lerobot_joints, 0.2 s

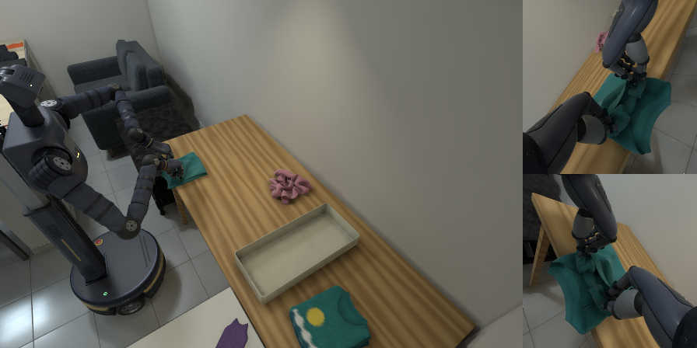R joints 32 33 -49 117 30 -71 22, 490 -68 856, 10 1 -100, 80 60 8, 0, tips 16 38 125, 21 52 126, 5 52 126, -13 47 122, -28 49 109. L joints 83 35 -111 119 27 -59 80, 481 49 856, 10 1 -100, -89 46 -8, 0, tips 12 -47 122, 21 -43 123, 2 -50 125, -13 -47 122, -28 -49 109. Torso joints 690. Base. Camera 398 -1229 1896, 33 64 -69, 89 -46 0
{"right_j1.pos": 32.1, "right_j2.pos": 33.2, "right_j3.pos": -49.5, "right_j4.pos": 117.2, "right_j5.pos": 29.9, "right_j6.pos": -70.8, "right_j7.pos": 21.9, "right_grip.pos": 0, "right_thumb_x.pos": 15.6, "right_thumb_y.pos": 37.6, "right_thumb_z.pos": 125.3, "right_index_x.pos": 20.9, "right_index_y.pos": 51.8, "right_index_z.pos": 126.1, "right_middle_x.pos": 4.8, "right_middle_y.pos": 52.0, "right_middle_z.pos": 126.2, "right_ring_x.pos": -12.6, "right_ring_y.pos": 47.4, "right_ring_z.pos": 122.0, "right_little_x.pos": -28.0, "right_little_y.pos": 49.4, "right_little_z.pos": 109.4, "left_j1.pos": 82.8, "left_j2.pos": 35.0, "left_j3.pos": -111.3, "left_j4.pos": 119.0, "left_j5.pos": 27.3, "left_j6.pos": -59.2, "left_j7.pos": 79.6, "left_grip.pos": 0, "left_thumb_x.pos": 11.7, "left_thumb_y.pos": -47.1, "left_thumb_z.pos": 121.9, "left_index_x.pos": 20.7, "left_index_y.pos": -43.5, "left_index_z.pos": 123.2, "left_middle_x.pos": 1.5, "left_middle_y.pos": -50.0, "left_middle_z.pos": 125.1, "left_ring_x.pos": -12.7, "left_ring_y.pos": -46.8, "left_ring_z.pos": 121.9, "left_little_x.pos": -28.0, "left_little_y.pos": -49.2, "left_little_z.pos": 109.1, "t1.pos": 690.1, "forward.pos": 0.0, "left.pos": 0.0, "turn_left.pos": 0.0}

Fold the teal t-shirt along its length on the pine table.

{"right_j1.pos": 31.1, "right_j2.pos": 33.5, "right_j3.pos": -49.7, "right_j4.pos": 117.6, "right_j5.pos": 28.7, "right_j6.pos": -69.7, "right_j7.pos": 22.2, "right_grip.pos": 0, "right_thumb_x.pos": 20.3, "right_thumb_y.pos": 79.1, "right_thumb_z.pos": 101.7, "right_index_x.pos": 18.6, "right_index_y.pos": 26.4, "right_index_z.pos": 113.9, "right_middle_x.pos": 4.8, "right_middle_y.pos": 39.9, "right_middle_z.pos": 119.5, "right_ring_x.pos": -12.6, "right_ring_y.pos": 47.7, "right_ring_z.pos": 121.9, "right_little_x.pos": -27.8, "right_little_y.pos": 49.6, "right_little_z.pos": 109.3, "left_j1.pos": 81.9, "left_j2.pos": 35.0, "left_j3.pos": -111.4, "left_j4.pos": 119.3, "left_j5.pos": 25.7, "left_j6.pos": -59.7, "left_j7.pos": 80.2, "left_grip.pos": 0, "left_thumb_x.pos": 19.7, "left_thumb_y.pos": -77.7, "left_thumb_z.pos": 103.3, "left_index_x.pos": 18.4, "left_index_y.pos": -25.9, "left_index_z.pos": 113.2, "left_middle_x.pos": 4.7, "left_middle_y.pos": -39.7, "left_middle_z.pos": 119.5, "left_ring_x.pos": -12.7, "left_ring_y.pos": -47.5, "left_ring_z.pos": 121.8, "left_little_x.pos": -27.7, "left_little_y.pos": -49.4, "left_little_z.pos": 109.0, "t1.pos": 690.2, "forward.pos": -0.2, "left.pos": 0.0, "turn_left.pos": 0.0}
